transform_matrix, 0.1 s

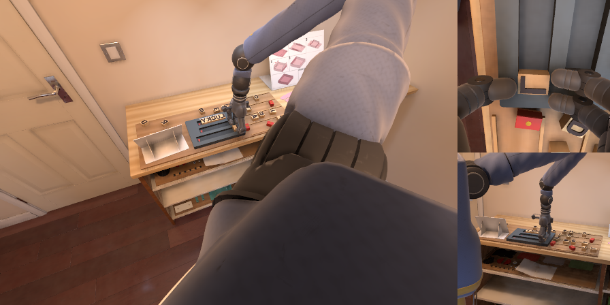R 426 -698 36, 5 2 -100, 79 -61 3, 36, tips 0 -30 158, 15 28 160, -15 28 160. Base. Head -59 51. Camera 92 -75 708, 33 -53 -78, -86 -52 0
matrix: 0.610 0.791 0.050 0.426 0.791 -0.611 0.018 -0.698 0.045 0.028 -0.999 0.036; gripper: 0.036; thumb: 0.000 -0.030 0.158; index: 0.015 0.028 0.160; middle: -0.015 0.028 0.160
base: 0.000 0.000 0.000
head: -1.026 0.889

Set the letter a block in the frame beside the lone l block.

matrix: 0.610 0.791 0.050 0.426 0.791 -0.611 0.018 -0.698 0.045 0.029 -0.999 0.036; gripper: 0.038; thumb: 0.000 -0.031 0.159; middle: -0.015 0.029 0.160
head: -1.024 0.889
